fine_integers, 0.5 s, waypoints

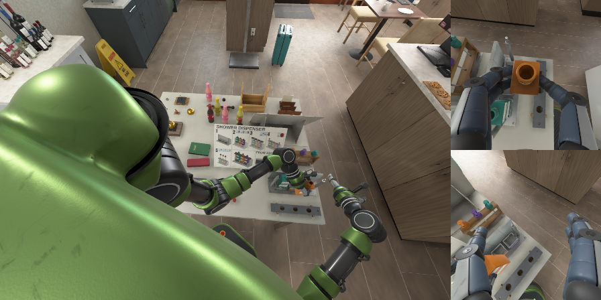R 595 -204 308, 76 -11 -64, -14 -99 0, 126, tips 0 -75 146, 12 74 147, -12 74 147. L 547 -87 226, 43 -54 -72, -79 -61 -2, 33, tips 0 25 144, 12 -26 146, -12 -26 147. Base. Camera 85 44 1008, 39 34 -86, 65 -76 0
59459,-20393,30760,27905,-2022,13006,12610,0,-7485,14559,1152,7364,14674,-1152,7364,14674,54657,-8707,22620,23730,-11853,9748,3319,0,2450,14438,1152,-2581,14650,-1151,-2575,14668,0,0,0

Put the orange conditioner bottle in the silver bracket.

59490,-20412,30740,27899,-2012,13003,12610,0,-7483,14560,1151,7360,14675,-1151,7360,14675,55236,-8641,19889,23745,-11854,9764,1848,0,-658,13033,1151,312,13548,-1151,417,13467,-9,13,1
